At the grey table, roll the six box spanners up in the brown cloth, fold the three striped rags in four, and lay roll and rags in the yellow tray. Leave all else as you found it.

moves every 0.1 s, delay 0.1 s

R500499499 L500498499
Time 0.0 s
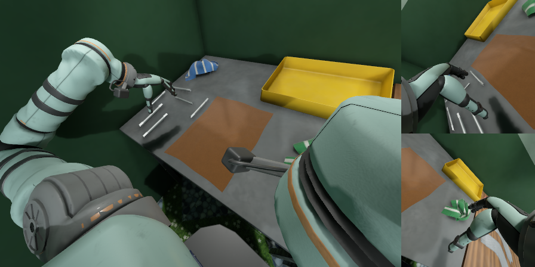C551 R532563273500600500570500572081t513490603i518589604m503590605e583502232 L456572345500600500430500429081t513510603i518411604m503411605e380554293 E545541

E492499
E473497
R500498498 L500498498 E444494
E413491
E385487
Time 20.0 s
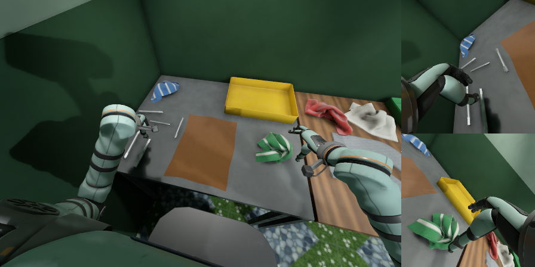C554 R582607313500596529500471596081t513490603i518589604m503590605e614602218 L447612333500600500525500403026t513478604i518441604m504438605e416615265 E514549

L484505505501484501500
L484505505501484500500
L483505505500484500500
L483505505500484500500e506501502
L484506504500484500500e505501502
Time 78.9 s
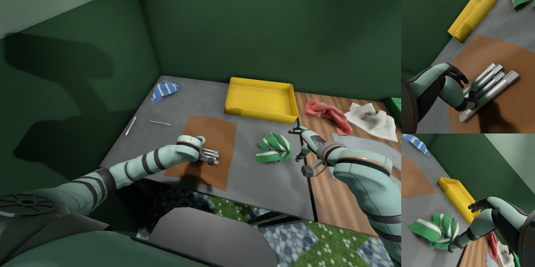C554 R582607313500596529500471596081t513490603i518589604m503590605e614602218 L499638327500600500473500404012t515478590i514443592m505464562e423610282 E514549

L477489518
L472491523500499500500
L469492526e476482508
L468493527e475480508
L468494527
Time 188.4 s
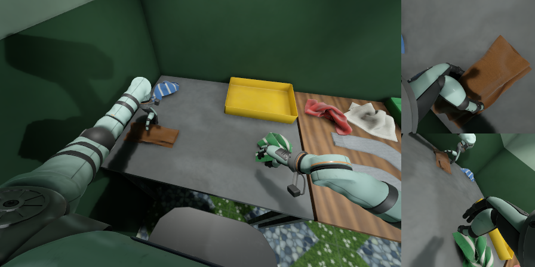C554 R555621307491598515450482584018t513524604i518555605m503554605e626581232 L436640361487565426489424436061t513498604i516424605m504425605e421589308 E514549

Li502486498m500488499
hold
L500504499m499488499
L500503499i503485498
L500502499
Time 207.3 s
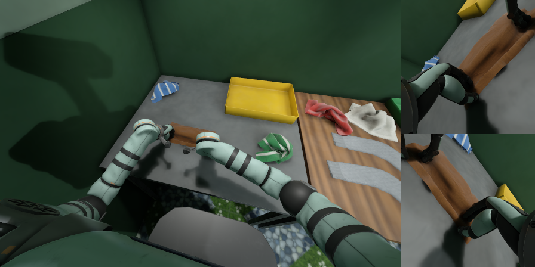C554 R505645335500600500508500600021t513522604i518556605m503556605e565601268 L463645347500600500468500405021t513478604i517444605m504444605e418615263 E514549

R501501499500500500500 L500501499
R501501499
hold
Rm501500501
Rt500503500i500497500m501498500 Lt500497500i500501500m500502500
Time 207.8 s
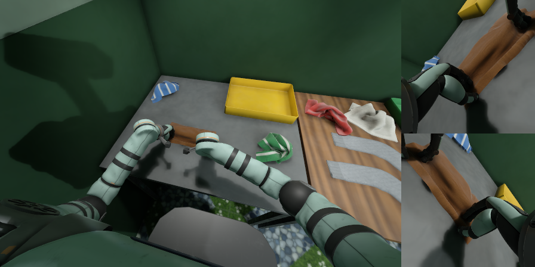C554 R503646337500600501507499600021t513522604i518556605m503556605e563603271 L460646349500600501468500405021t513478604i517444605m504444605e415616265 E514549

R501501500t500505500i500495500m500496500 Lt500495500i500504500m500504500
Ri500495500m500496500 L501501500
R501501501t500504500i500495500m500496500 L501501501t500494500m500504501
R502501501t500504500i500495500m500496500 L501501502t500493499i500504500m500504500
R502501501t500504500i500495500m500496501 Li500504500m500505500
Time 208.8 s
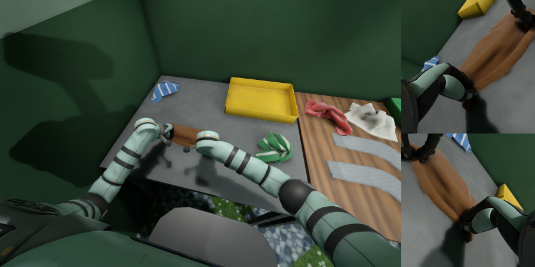C554 R503646338500600500507500600000t513532605i518543606m504544605e562602271 L460646350500600500468500405002t513470605i517455605m504456605e416616266 E514549

Rt500506499m500495500 Lt500493500i500504500m500505500
Rt500509497i499495498m500498499 Lt500492500i500505500m500505500
Rt502523490i497486494m500493496 Lt500490499i500505499
Rt504534482i496478489m501489494 Lt501487496i500506498m500504498
Rt505536479i495476487m501489494 Lt503472489i498516493m501509495
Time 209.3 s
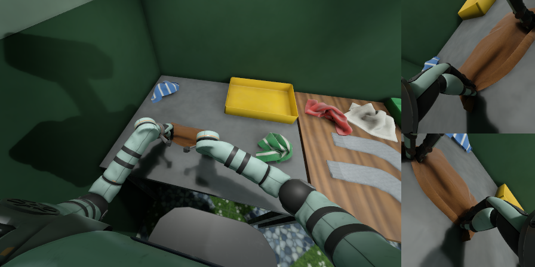C554 R503646339500600500507500600000t513535605i520542605m503541604e562602272 L461646350500600500468500405000t512469607i518457606m503460606e416616267 E514549

Rt505534480m502489494 Lt505460481i497523488m501513493
Lt505458477i496525486m502513492
R502500500i496477487 L500501500
R502498501 L500499500
R501496501e502496504 L500497500
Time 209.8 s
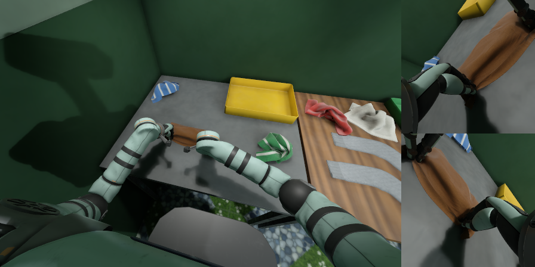C554 R503646339500600500507500600000t512537604i518541605m502541605e562602271 L460646350500600500468500405000t513466606i518457606m504464605e416616266 E514549

R501492501t506533480 L500493501
R501489501 L501489500
R502488500 L501487500
R502487501 L500487501
R502487503 L500487502
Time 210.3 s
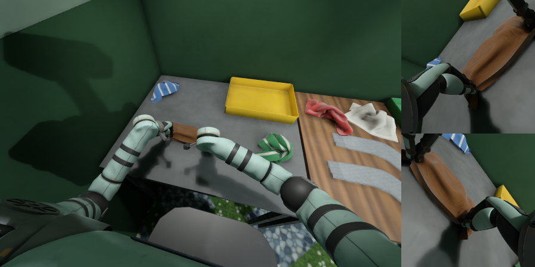C554 R506640337500600500508500600000t512537604i518541605m502541605e565599270 L463640349500600500468500405000t513466606i518457606m504464605e418615266 E514549

R502487504 L501486504
R502486505 L502486505
R502486506 L502486505
R502487505 L502487505
R502489503 L502489504
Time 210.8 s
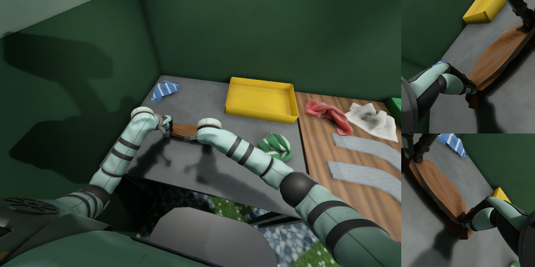C554 R507633341500600500508500600000t512537604i518541605m502541605e565597273 L464633352500600500468500405000t513466606i519457606m504464605e419613271 E514549

R502492502 L501492502
L501495501
R501498499
hold
hold
R501497501 L501497500
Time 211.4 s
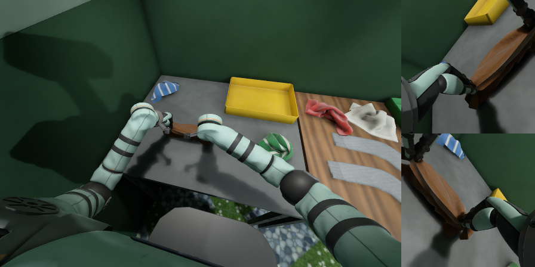C554 R507631342500600500508500600000t512537604i518541605m502541605e565596273 L464631353500600500468500405000t513466606i519457606m504464605e419613273 E514549

R502495503 L502495503
R503493505 L502492506
R503490508 L503490508
R504488510 L503489510
R504488511 L503487511
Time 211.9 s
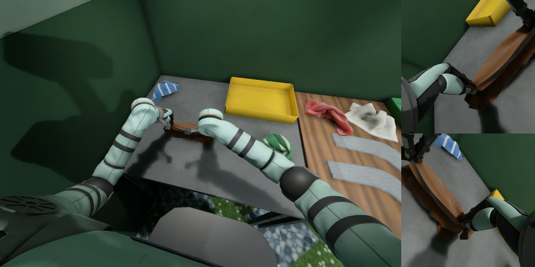C554 R508628345500600500508500600000t512537604i518541605m502541605e564594275 L465628357500600500468500405000t513466606i519457606m504464605e421612276 E514549

R504487512 L504487511500500500500
R504487512 L504487512
R504488512e500487509 L504488513
R505489512 L504489513
R505490513 L504490513
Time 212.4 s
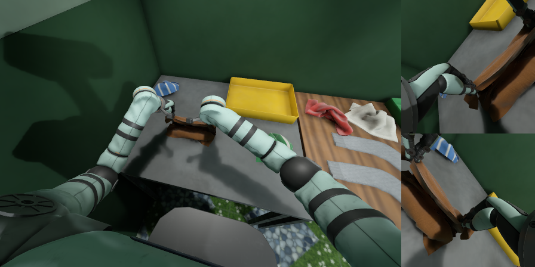C554 R510622354500600500508500600000t512537604i518541605m502541605e564587280 L467622365500600500468500405000t513466606i519457606m504464605e424607285 E514549

R504491514 L504491513
R504492513 L504491513
R504492510 L504492511
R503494507 L503494507
R503496504 L502495504
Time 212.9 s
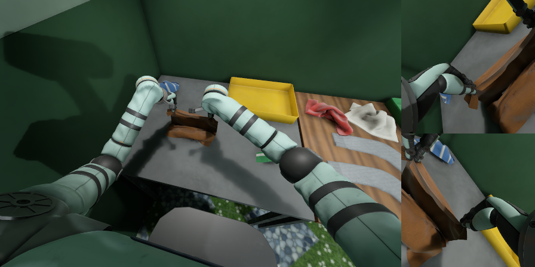C554 R512619360500600500508500600000t512537604i518541605m502541605e562583283 L469619371500600500468500405000t513466606i519457606m504464605e427604291 E514549

R502497501
hold
L500498499
hold
hold
hold
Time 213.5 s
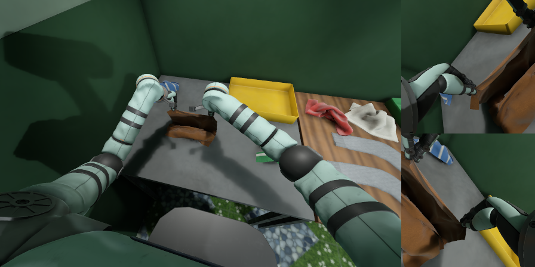C554 R512618361500600500508500600000t512537604i518541605m502541605e562582283 L469618372500600500468500405000t513466606i519457606m504464605e427603292 E514549

R502498498 L501498498
R503498498 L502498498
hold
hold
hold
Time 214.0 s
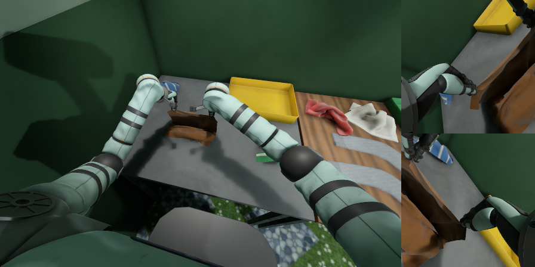C554 R512618361500600500508500600000t512537604i518541605m502541605e562582283 L469618372500600500468500405000t513466606i519457606m504464605e427603292 E514549

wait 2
R501498498 L500497498
R501497497 L500496497
R500495496 L500495496
R500493495 L500494496
R500492494 L499492495
R500492494 L499491494
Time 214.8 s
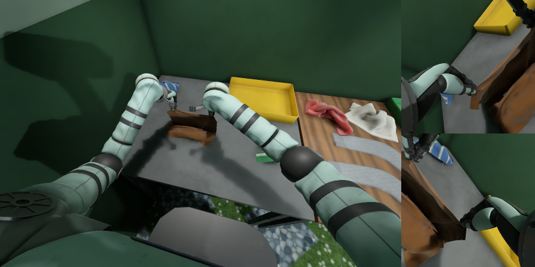C554 R512617360500600500508500600000t512537604i518541605m502541605e563582283 L469617371500600500468500405000t513466606i519457606m504464605e427603292 E514549

R499492493 L499492494
R499493493 L499493493
R499493492 L499493492
R499494491501500500500 L498494491501500500500
R499496490 L498496490
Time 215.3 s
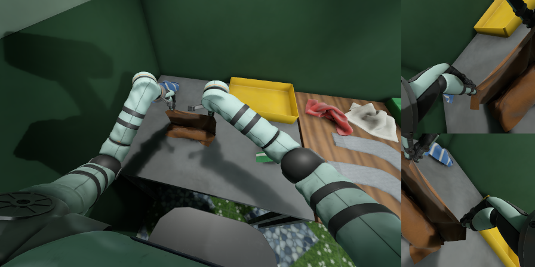C554 R511613357500600500508500600000t512537604i518541605m502541605e563583283 L468613368500600500468500405000t513466606i519457606m504464605e426604291 E514549

R499497489501500500500 L498497489501500500500
R498497489 L498497489501500499500
R498497489501500500500 L498497490501500499500
R498497489e504503498 L498497490501500500500
R499497490501500500500 L499497491
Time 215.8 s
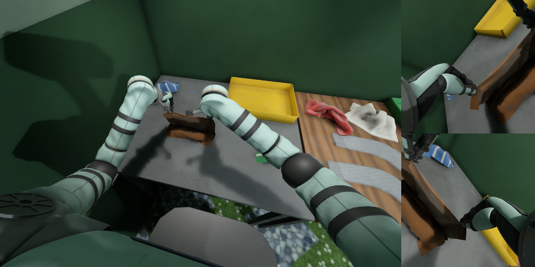C554 R510612352500600502508498600000t512537604i518541605m502541605e564586281 L467613363501600502468503405000t513466606i519457606m504464605e423606287 E514549

R500498493 L499498493
R500498496 L499498495
R500498497 L500498497
hold
L501498499501500500500
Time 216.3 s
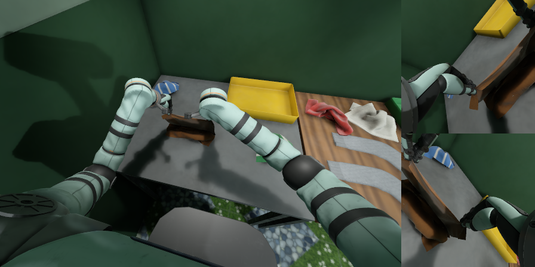C554 R509612349500600503508497600000t512537604i518541605m502541605e565587280 L466612360501600503468503405000t513466606i519457606m504464605e422607285 E514549

hold
hold
R501499496 L500499497
R500501494501500500500 L499500494
R499503491 L498502490
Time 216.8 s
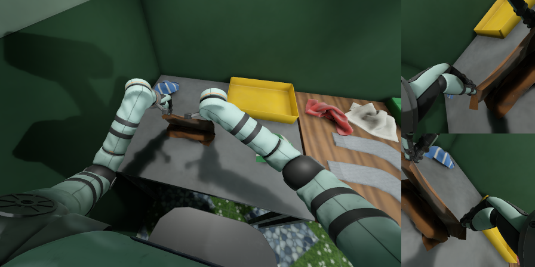C554 R509612348500600503508497600000t512537604i518541605m502541605e565588280 L466612360501600504468504405000t513466606i519457606m504464605e422607285 E514549

R498503487 L497504487
R497504485 L497504486
R497506484501500499500 L497505484501500500500
R497506483 L497506484e498507483
R497506483 L497506484
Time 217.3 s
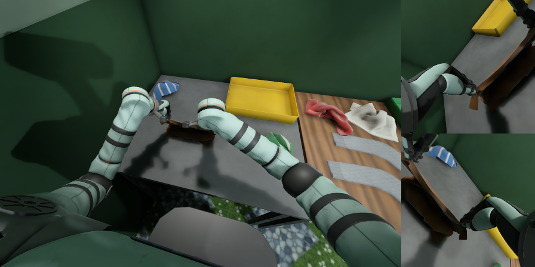C554 R507615342500600505508495600000t512537604i518541605m502541605e565592276 L464615353501600504468505405000t513466606i519457606m504464605e419610278 E514549

R497507484 L497506484500500500500
R497507486501499500500 L497507485
R498508487 L497508487501500500500
R498509488 L497510488
R499510489 L498510489
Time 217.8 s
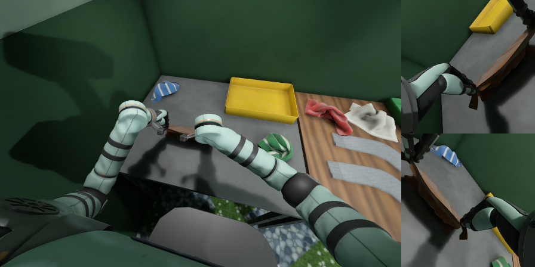C554 R506620335501600506507494600000t512537604i518541605m502541605e566598272 L462620346502600505468506405000t513466606i519457606m504464605e417613269 E514549

R499510489501500500500 L498510490501500499500
R499510489e503504496 L498510490
R499510491 L498510490
R499510492 L499510492
R499511493 L499510494
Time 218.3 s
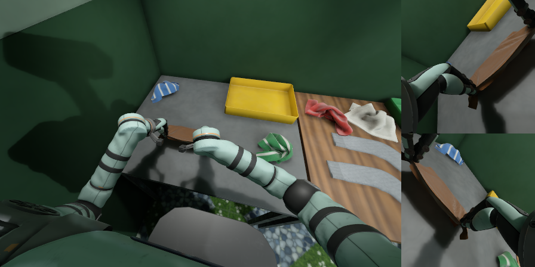C554 R504627330501600507508493599000t512537604i518541605m502541605e567601269 L461627341503600507468507405000t513466606i519457606m504464605e415615260 E514549

R500511494 L499511494
R500510494 L500511494499500501500
R500510494499500500500 L500510494
R500511495 L499510495
R500511496 L499510496
